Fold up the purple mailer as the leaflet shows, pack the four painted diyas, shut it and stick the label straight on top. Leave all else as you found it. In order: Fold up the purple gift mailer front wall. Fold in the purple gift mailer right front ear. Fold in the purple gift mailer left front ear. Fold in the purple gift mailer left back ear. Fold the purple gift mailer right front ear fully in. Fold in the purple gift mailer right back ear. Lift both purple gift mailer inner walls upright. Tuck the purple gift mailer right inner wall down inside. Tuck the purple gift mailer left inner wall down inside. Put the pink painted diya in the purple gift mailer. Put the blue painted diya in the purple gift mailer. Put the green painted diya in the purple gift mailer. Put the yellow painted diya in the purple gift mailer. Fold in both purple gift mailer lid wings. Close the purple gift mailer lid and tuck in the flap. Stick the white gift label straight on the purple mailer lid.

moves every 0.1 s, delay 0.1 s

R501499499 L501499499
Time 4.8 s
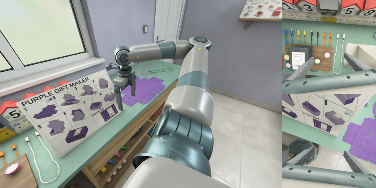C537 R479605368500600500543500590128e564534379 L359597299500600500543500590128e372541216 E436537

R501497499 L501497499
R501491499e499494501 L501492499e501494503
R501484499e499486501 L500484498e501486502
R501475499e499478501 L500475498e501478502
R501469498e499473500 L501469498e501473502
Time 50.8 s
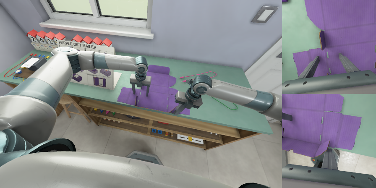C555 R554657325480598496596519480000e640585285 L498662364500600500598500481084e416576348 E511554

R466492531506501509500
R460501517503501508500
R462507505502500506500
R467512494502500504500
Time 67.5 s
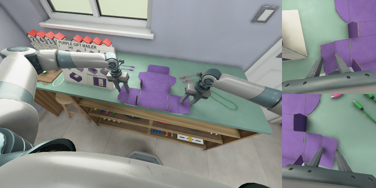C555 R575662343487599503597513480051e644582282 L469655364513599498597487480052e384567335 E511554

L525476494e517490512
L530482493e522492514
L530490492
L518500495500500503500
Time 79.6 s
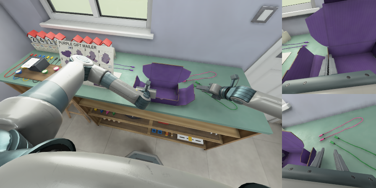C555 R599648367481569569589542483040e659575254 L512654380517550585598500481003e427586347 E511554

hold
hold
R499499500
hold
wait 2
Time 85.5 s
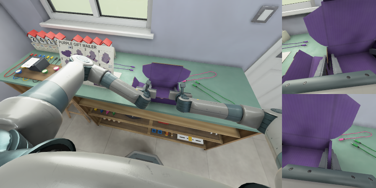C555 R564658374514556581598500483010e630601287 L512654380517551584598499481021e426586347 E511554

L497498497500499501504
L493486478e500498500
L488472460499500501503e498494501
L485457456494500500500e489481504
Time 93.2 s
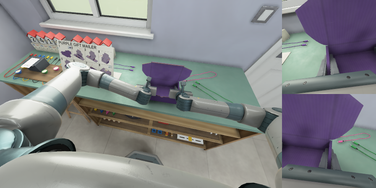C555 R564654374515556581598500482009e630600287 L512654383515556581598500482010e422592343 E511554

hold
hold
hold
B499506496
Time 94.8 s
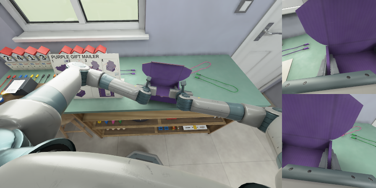C555 R564654374515556581598500482009e633600289 L512654383515556581598500482010e424592341 E511554

B498550468
B497540474
B498530480
B498519487
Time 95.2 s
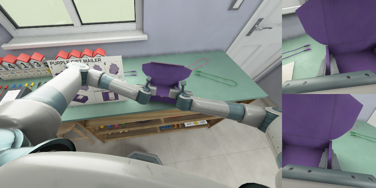C555 R564654374515556581598500482009e632600287 L512654383515556581598500482010e424592342 E511554

hold
hold
hold
hold
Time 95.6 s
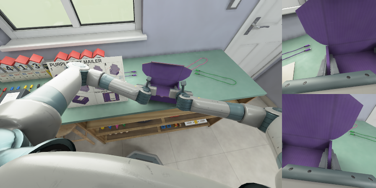C555 R564654374515556581598500482009e630600287 L512654383515556581598500482010e422592343 E511554

hold
hold
hold
hold
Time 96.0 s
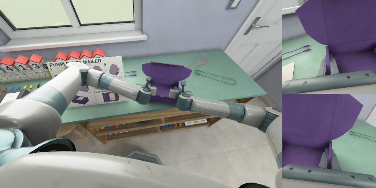C555 R564654374515556581598500482009e630600287 L512654383515556581598500482010e422592343 E511554

hold
E503500
L500498500 E521500
E548500
E572500
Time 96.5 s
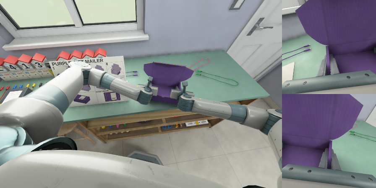C555 R569654371518556581598500478009e632600282 L517654382518556581598500478010e426592346 E514554

E577500
E558500
hold
hold
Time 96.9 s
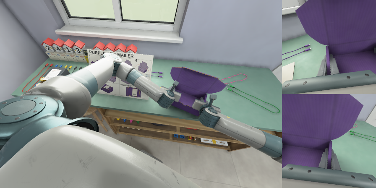C555 R605654346540556573588500452009e641600243 L559654371540556572588500452010e461592362 E530554

hold
hold
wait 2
R510498496 L512498497
R522498492500500500500 L524498494500501500500
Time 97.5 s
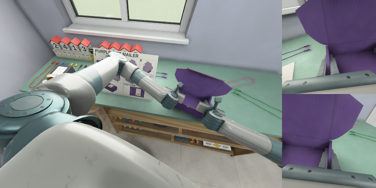C555 R609654343542556571586500449009e641600239 L563654369542556571586500449010e465592363 E531554

R532500489 L535499491e532503492
R535504488 L538502490500501500500e533503491
R535507488500500500500 L538505491500501499500e534504489
R532509489500501500500 L535508491500501499500e531506488
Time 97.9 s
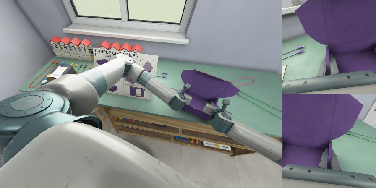C555 R619655340542556571586500449009e645597232 L574655367542556571586500449010e473594361 E531554

R522509492 L524509494
R510509496 L512509497
R501505498499499500500
R497502498499499501513 L500501500499500500513
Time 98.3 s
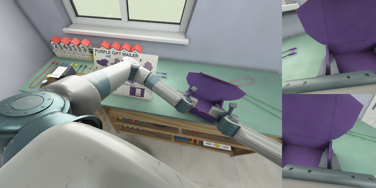C555 R627659338543556570585500448009e647596226 L582659365543557570585500448010e482596357 E531554

hold
L499500501
hold
R499496498499500500500 L498496499500500500500
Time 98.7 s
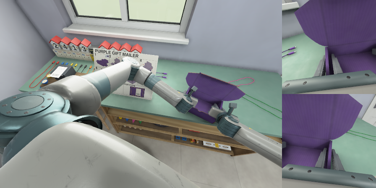C555 R626659338542557570586501448022e647596226 L582659365543557570585500448023e482596357 E531554

R496480494494500503500e508480505 L494480494494500503500
R492462488488500507500e514463507 L490461487488500508500
R488451482484500510500e517452508 L482445478479499513500
R485453477481500511500 L472441470474500517527
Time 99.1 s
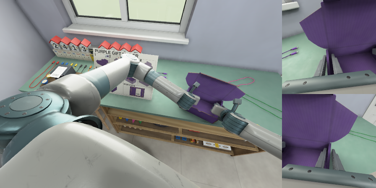C555 R625652335539565565586500448022e649591227 L580651362540565565585500448023e481592359 E531554

R484458473481500512500 L457450470471500518500
R485462471480499511500 L442463475471500518523e469464519
R487467468480494508500 L427478485475500516500e450475519
R489471465480487504500 L417487493480499512500e437482516
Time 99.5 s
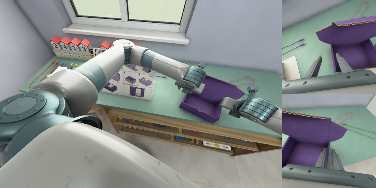C555 R621638326529582549586500449022e654576228 L566636353524589539585500448063e476577366 E531554

R495476463480482502500 L411493499485499509500e426490512
R503478462481479501505 L410494503488498507500e419490508
R512479465485477502500 L410494504490498506500e417490502
R519478469489475504508 L411494505491498506500e415487497
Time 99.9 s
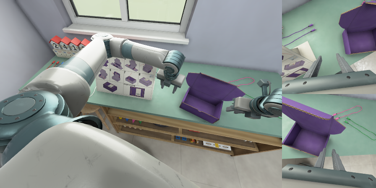C555 R620629314519592534595492469027e657564224 L537633353515596523586499449063e453572370 E531554

R527477473491475505500 L411494504492498506500
R531476475492474506504 L412495505492498506500
R533476477493475506500 L412495508
R532477479493476506500 L413497512497498502500
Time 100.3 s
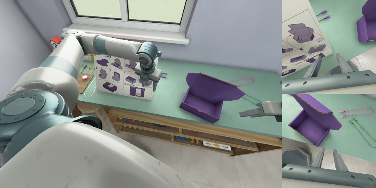C555 R629622305504596528600496499037e660556210 L507631354509599514587499451063e423567368 E531554

R526481483495481505500 L413498515500497501500
R519486487496485503500 L414499516501497500500
R511492492 L415499517501497500500
R505496496499496500503 L415500517501498500500
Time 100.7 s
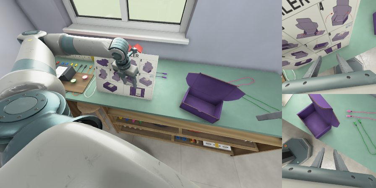C555 R639616299492597521597503522037e661552201 L474630360508599514589499453063e384560349 E531554

R501498498499499500500 L416499517502498500500
L416499517502497500500
L416499517502497500500
L416499517502497500500e456475434
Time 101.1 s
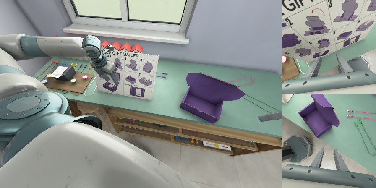C555 R640615299492598520597503523040e661552202 L449630365508598516590499456063e366553331 E531554

L416499517502498500500
L417499518502498499500
L419500521502497499500
L422502527503497499500e485489461
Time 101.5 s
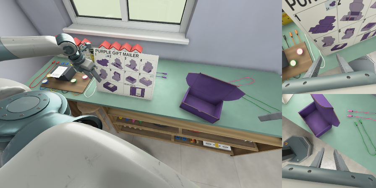C555 R640615299492598520597503523040e661552202 L420630372509598518591499458063e352545308 E531554

L429506538507497498500
R500500500 L437511548510496497500
L446520551511496497500
L455527547509497497500
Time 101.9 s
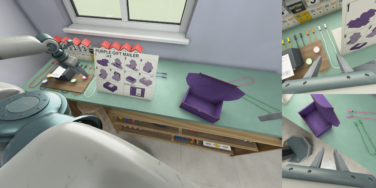C555 R640615300492598520597503523040e661552202 L394634387512596527593499462063e349542298 E531554

L468531534
L479529522
L490520510
hold
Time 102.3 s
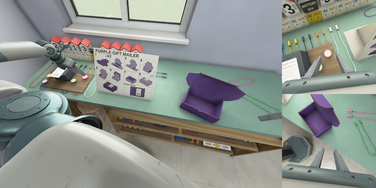C555 R640615299492598520597503523040e661552202 L385643396513594531593499463063e350544302 E531554

hold
hold
hold
hold
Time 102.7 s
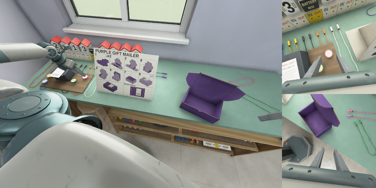C555 R640615299492598520597503523040e661552202 L384645397513594531593499463063e350544303 E531554

R501500498 L501499499
L502498499
R501500497
hold
L500499499
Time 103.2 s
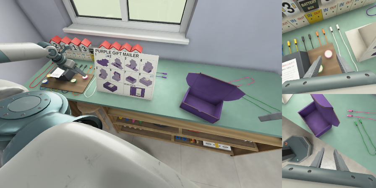C555 R640616299492598520597503523040e661552202 L385645397513594531593500463063e351544303 E531554

hold
hold
L501517505
L503534511
L504541514
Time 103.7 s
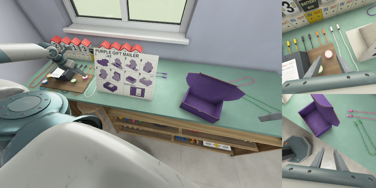C555 R640616299492598520597503523040e661552202 L385647398513594531593499463063e351544304 E531554

L503534511
L502519506
L501507501501499500475
hold
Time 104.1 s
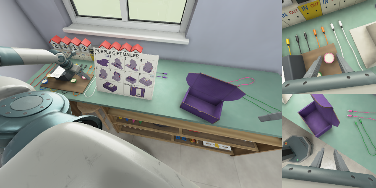C555 R640616299492598520597503523040e661552201 L386659402513594531593499463063e354548312 E531554

hold
hold
L501494498
L503472490500501500495e491496482
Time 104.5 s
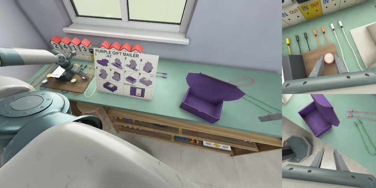C555 R640616299492598520597503523040e661552202 L386659402513594532593499464041e355548313 E531554

L506447480
L512433468499501501500
L520435460497501501500
L533451451494502503500
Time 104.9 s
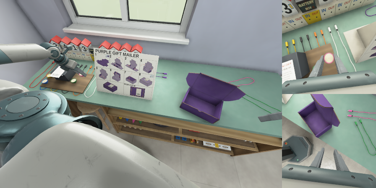C555 R640616299492598520597503523040e661552202 L389640393512594531593500463041e350544300 E531554

L545467445491503504500e496493487
L557481446490504504500e501499503
L565489453491504503500e507505520
R500499499 L574494464494503502500e512511535
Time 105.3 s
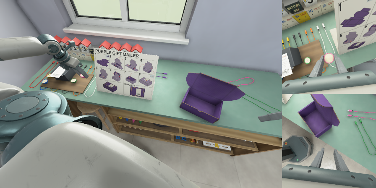C555 R640616299492598520597503523040e661552202 L404631378509597523592501460041e348542297 E531554

L581498473496503501500
L584499478497503501500
L585500480
L584500480498503500500
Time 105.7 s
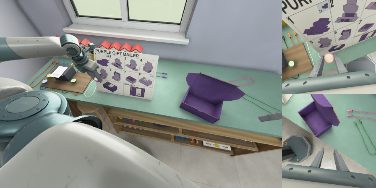C555 R640616299492598520597503523040e661552202 L431630369507598518590501457041e354546311 E531554

L584500481498503500500
L584499480
L584499481498502500500e570525571
L584499481499502500500
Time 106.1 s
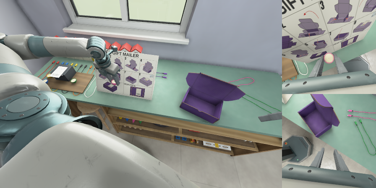C555 R640616299492598520597503523040e661552202 L460631363507599515589501455041e369555335 E531554

L583499481499503500500
L583499481499503500500
L584500482499503500500
L585501485501502499500e594515538
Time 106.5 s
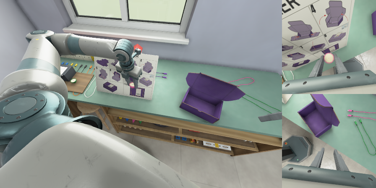C555 R640616299492598520597503523040e660552201 L493631356507599514588501452041e405565361 E531554

L585502488504502497500
L585503491506502496500
L585504492507502495500
L586505493508502494500
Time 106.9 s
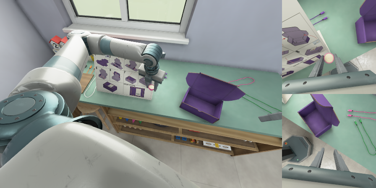C555 R640616299492598520597503523040e660552201 L519632353509598518587501450041e429568369 E531554

L586505493508502494500e584512499
L585505492508502494500e581509494
L584505490508501495500e580508489
L582505483506501496500e580509483
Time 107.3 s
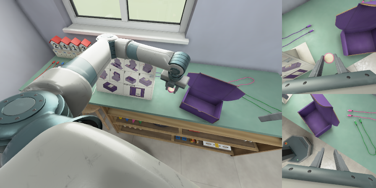C555 R639616299492598520597503523040e660552201 L552634351515595527586501448041e465573369 E531554

L580506477e579507478
L578506471e577505473
L577506469e574504468
L575505468e570504464
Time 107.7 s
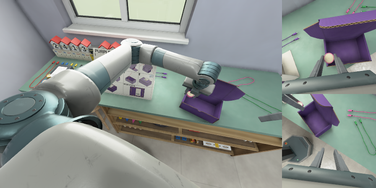C555 R639616299492598520597503523040e660552201 L580636342517594530586501448041e493575360 E531554

L570505470e564503462
L557504475e551502466
L541502482e537501473
L522501491e519500485
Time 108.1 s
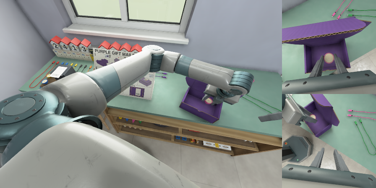C555 R639616299492598520597503523040e659552202 L602638333517594530586501448041e513575349 E531554

L508500497
hold
L499499500
hold
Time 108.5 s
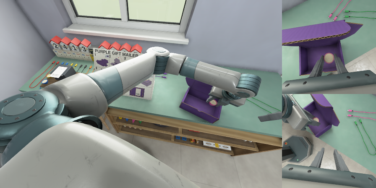C555 R639616299492598520597503523040e660552202 L604638332517594530585501448041e515575347 E531554

L500503501
L502521507
L504541515
L506551519
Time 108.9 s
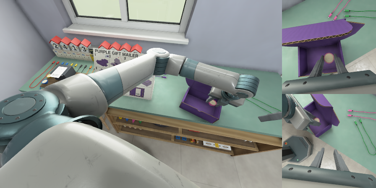C555 R639616299492598520597503523040e660552202 L605642334517594530585501448041e515576347 E531554

L507548518500500499500
L506535512
L504523507
L502510503
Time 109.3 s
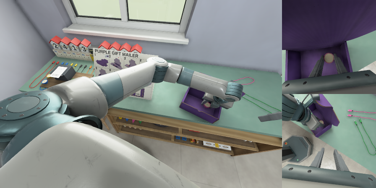C555 R639616299492598520597503523040e660552201 L608659339517594529585501448041e514586343 E531554

hold
L499500500
hold
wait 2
L498499500
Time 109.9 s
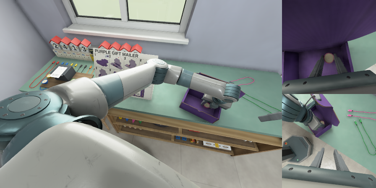C555 R639616299492598520597503523040e660552202 L608660340518594530585500448041e514587343 E531554

L497498500
L496498501e501497501
hold
hold
hold
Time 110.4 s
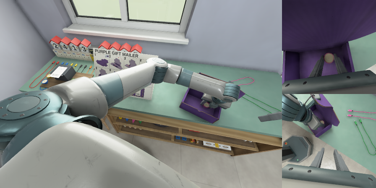C555 R639616299492598520597503523040e660552202 L607660340518594530585500448041e514586343 E531554

L499499499
L499499499500500500515
hold
hold
hold
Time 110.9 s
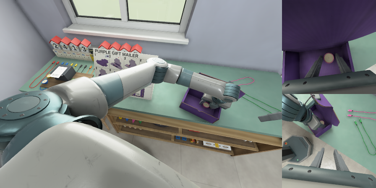C555 R639616299492598520597503523040e660552202 L607660340517594530585500448056e514586343 E531554

L498497499
L494478492
L488452485
L477438484e490471519
L464441491500500500503e480472525
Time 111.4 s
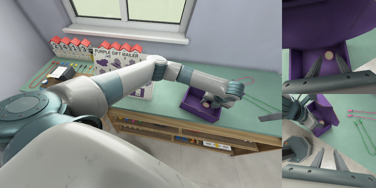C555 R639616299492598520597503523040e659552201 L605651337518594530585500448056e513583345 E531554

L447458506e462480533
L434474519500500500504e448490536
L424486530e434495538
L420491532e426496536
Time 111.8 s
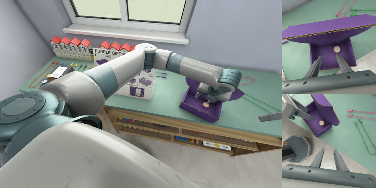C555 R639616299492598520597503523040e660552202 L585637340519594530585500448061e496575359 E531554

L418492532e423496531
L417493529499499501500e421494526
L415493523497498503500
L414494516494498504500
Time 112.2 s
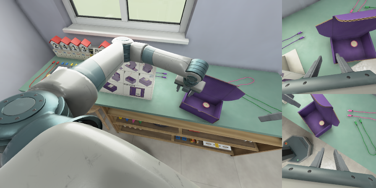C555 R639616299492598520597503523040e660552201 L561635349519594530585500448061e476574367 E531554

L412494511492497505500
L411494507492497505500
L410494505492496506500e417488499
L410494504492497506500e415486493
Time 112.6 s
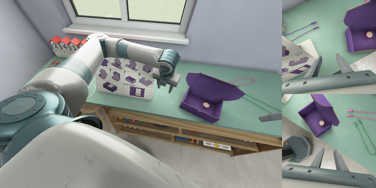C555 R639616299492598520597503523040e660552201 L527632353513597522587500451061e440571370 E531554

L411494506492496505500e413484486
L411495508493497504500e410485478
L412497511496496503500e409483471
L413498514
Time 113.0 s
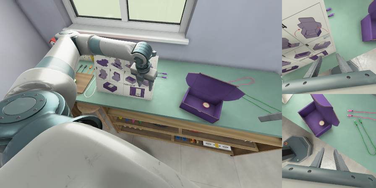C555 R640616299492598520597503523040e660552201 L501631355508599515589500454061e417567366 E531554

L414498516500496501500
L414499516501496500500
L415499517502496500500
L415499517502496500500
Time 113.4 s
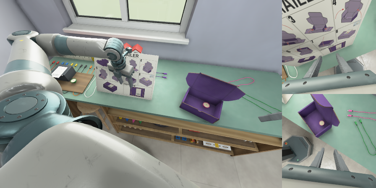C555 R640616299492598520597503523040e661552201 L468631361507599515591500458061e379559345 E531554

L416499517502497500500
L415499517501496500500
L416499517502497500500
L415499518502496500500e462476435
